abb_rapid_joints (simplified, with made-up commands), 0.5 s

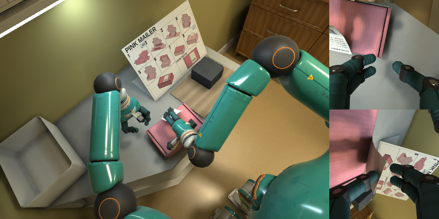R joints 146 21 -111 107 66 -89 109, 536 25 159, 80 -28 -52, 59 31 74, 19, tips 0 -19 145, 12 17 147, -12 17 147. L joints 116 47 -69 61 102 -106 -44, 592 147 174, -19 -5 -98, -6 100 -4, 26, tips 0 22 145, 12 -21 147, -12 -21 147. Torso joints 386. Base. Camera 291 210 792, 40 -25 -88, -68 -73 -10
T_ROB_R: MoveAbsJ [146.4,21.0,-110.9,106.5,66.5,-89.2,108.6], v10, fine, tool0;
T_ROB_R: g_MoveTo 18.7;
T_ROB_R: Set_thumb [0.0,-18.7,145.5];
T_ROB_R: Set_index [11.5,17.2,146.6];
T_ROB_R: Set_middle [-11.5,17.1,146.8];
T_ROB_L: MoveAbsJ [116.2,47.4,-68.7,61.3,102.3,-106.0,-44.3], v10, fine, tool0;
T_ROB_L: g_MoveTo 26.4;
T_ROB_L: Set_thumb [0.0,22.4,145.4];
T_ROB_L: Set_index [11.5,-21.4,146.8];
T_ROB_L: Set_middle [-11.5,-21.0,146.7];
Set_torso [386.3];
Set_base [0.0,0.0,0.0];

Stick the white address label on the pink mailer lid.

T_ROB_R: MoveAbsJ [146.7,19.4,-112.1,107.8,64.1,-91.6,112.3], v20, fine, tool0;
T_ROB_R: g_MoveTo 19.0;
T_ROB_R: Set_thumb [0.0,-18.2,145.7];
T_ROB_R: Set_index [11.5,17.0,146.8];
T_ROB_R: Set_middle [-11.5,16.9,146.9];
T_ROB_L: g_MoveTo 26.6;
T_ROB_L: Set_thumb [0.0,22.7,145.4];
T_ROB_L: Set_index [11.5,-21.4,146.5];
T_ROB_L: Set_middle [-11.5,-21.0,146.4];
Set_base [0.0,-0.2,0.0];
